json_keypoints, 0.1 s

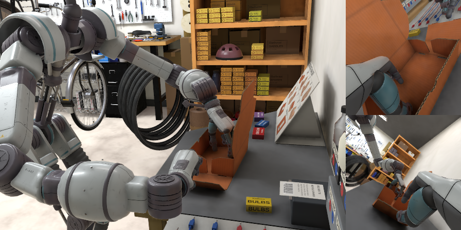R 687 -282 82, 3 70 -72, 2 72 70, 11, tips 22 35 153, 23 80 155, 8 54 93. L 697 44 23, 0 -1 -100, -87 50 0, 37, tips 21 -18 153, 21 -97 154, 9 -54 93. Base. Camera 993 -1142 591, -36 87 -32, 93 37 -6
{"right": {"points": [683.7, -365.3, 168.4, 687.0, -293.1, 71.3, 687.5, -270.5, 93.2], "thumb": [21.6, 35.4, 153.3], "index": [23.5, 80.1, 154.6], "middle": [8.4, 54.4, 93.3]}, "left": {"points": [697.3, 45.0, 142.8, 672.5, 58.5, 22.7, 722.2, 29.8, 22.9], "thumb": [21.1, -18.1, 153.0], "index": [21.5, -97.5, 154.4], "middle": [8.6, -54.3, 93.0]}, "base": [0.0, 0.0, 0.000]}

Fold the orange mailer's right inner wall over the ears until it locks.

{"right": {"points": [686.7, -357.9, 145.9, 689.8, -282.4, 51.3, 690.5, -260.4, 74.2], "thumb": [21.4, 35.3, 153.2], "index": [23.3, 80.8, 154.7], "middle": [8.3, 54.9, 92.8]}, "left": {"points": [697.3, 44.8, 125.8, 669.3, 60.3, 6.1, 723.2, 29.2, 5.6], "thumb": [23.6, -17.0, 154.2], "index": [21.5, -103.2, 154.7], "middle": [8.6, -54.1, 92.2]}}
